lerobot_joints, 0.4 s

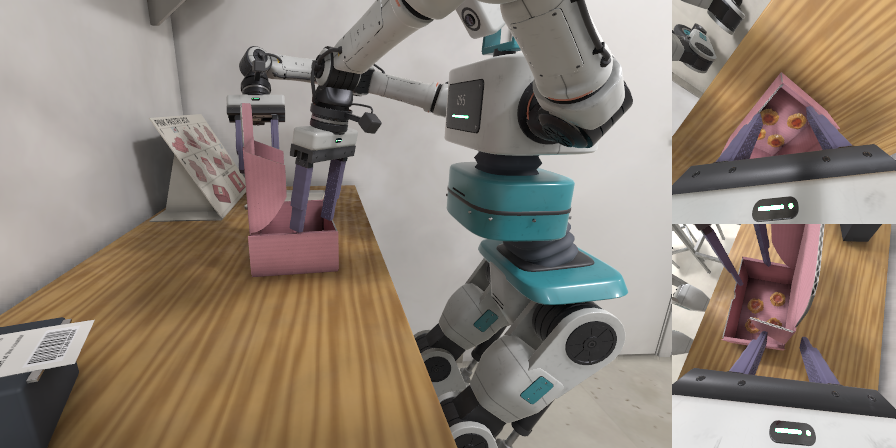R joints 106 18 -102 55 -47 79 -64, 579 -34 161, -6 50 -87, 99 13 1, 61. L joints 129 37 -125 113 108 -61 31, 453 141 91, 19 -10 -98, 57 82 2, 83. Torso joints 276. Base. Camera 422 813 290, -2 -95 -30, -100 2 -1
{"right_j1.pos": 106.4, "right_j2.pos": 18.2, "right_j3.pos": -102.3, "right_j4.pos": 54.7, "right_j5.pos": -46.8, "right_j6.pos": 79.1, "right_j7.pos": -63.8, "right_grip.pos": 48, "left_j1.pos": 128.8, "left_j2.pos": 36.7, "left_j3.pos": -125.0, "left_j4.pos": 113.3, "left_j5.pos": 107.6, "left_j6.pos": -60.8, "left_j7.pos": 30.7, "left_grip.pos": 65, "t1.pos": 276.3, "forward.pos": 0.0, "left.pos": 0.0, "turn_left.pos": 0.0}

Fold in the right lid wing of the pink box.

{"right_j1.pos": 105.3, "right_j2.pos": 14.3, "right_j3.pos": -100.9, "right_j4.pos": 49.4, "right_j5.pos": -45.4, "right_j6.pos": 80.0, "right_j7.pos": -64.4, "right_grip.pos": 20, "left_j1.pos": 128.0, "left_j2.pos": 36.6, "left_j3.pos": -125.5, "left_j4.pos": 113.3, "left_j5.pos": 107.3, "left_j6.pos": -60.2, "left_j7.pos": 31.1, "left_grip.pos": 65, "t1.pos": 275.7, "forward.pos": 0.0, "left.pos": 0.0, "turn_left.pos": 0.0}
